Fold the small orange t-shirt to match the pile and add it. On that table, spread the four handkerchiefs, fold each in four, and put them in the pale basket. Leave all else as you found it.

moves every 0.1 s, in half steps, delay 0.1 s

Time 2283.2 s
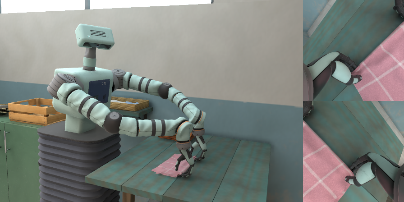C510 R535626541454587521578550463022t513522604i518557605m503556606e463570531 L557626587455587521421450537022t513478604i517444605m504443605e521550646

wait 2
L497496501
hold
R500494500 L503496499
R505494498499500497500 L508496497499500497500
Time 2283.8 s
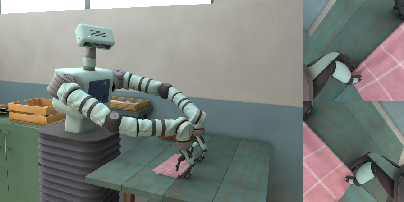C510 R536626540454587521578550463022t513522604i518557605m503556606e463569531 L557626586455587521421450537022t513478604i517444605m504443605e520550645

R508494497498500495500 L510496495
R508492497498500495500 L513492494498500495500
R503484497497498492500 L508488497495502490500
R498478499494496487500 L502480501494506487500
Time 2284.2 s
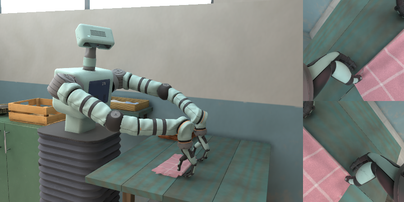C510 R538624539458589519581546463022t513522604i518557605m503556606e463569531 L560625585459589520420454538022t513478604i517444605m504443605e520550645

R493470502493494484500 L499470504492508486500
R489466502493494484500 L500464506491510484500
R487474501494492483500 L499464508491516486500
R484486502495490481500 L496468511490520487500e510476536
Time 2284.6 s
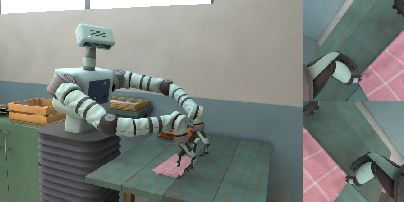C510 R537619539469594512588533465022t513522604i518557605m503556606e457572523 L561618586471594517419466548022t513478604i517444605m504443605e523544653

R479492505496488481500 L495470517489524489500
R471494508496488483500 L492472525491526490500
R463494511494488483500 L488474532491526490500
R458494514495486481500 L485474537489528489500
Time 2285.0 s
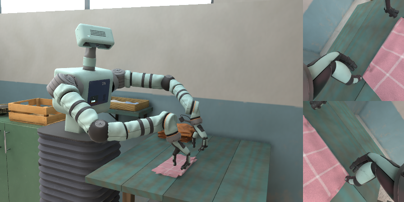C510 R531618540483598505594518473022t513522604i518557605m503556606e448577516 L560613591483597514427477565022t513478604i517444605m504443605e525539665

R451496515495486481500 L485476544489528489500
R447496516496488483500 L484478545491526490500
R454496514497490486500 L485482539492520493500
R466498510497494490500 L487486529495514496500
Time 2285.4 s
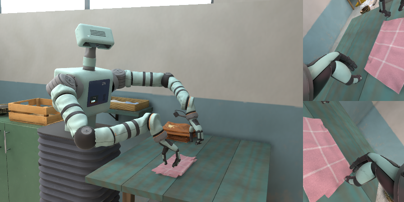C510 R521617544496600501598504481022t513522604i518557605m503556606e436582510 L557609600493599509440488579022t513478604i517444605m504443605e524537681

R483500506 L492494516498508499500
R495498502500498500500
L500498500500500500500
hold
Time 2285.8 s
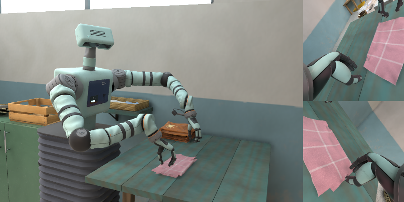C510 R519618544498600500599502483022t513522604i518557605m503556606e434583509 L557608602494599509443490581022t513478604i517444605m504443605e523537683

hold
hold
hold
R497500501501500498500t500494501i500506500m500506500
R497504501501498498500t500489501i500511500m500511500
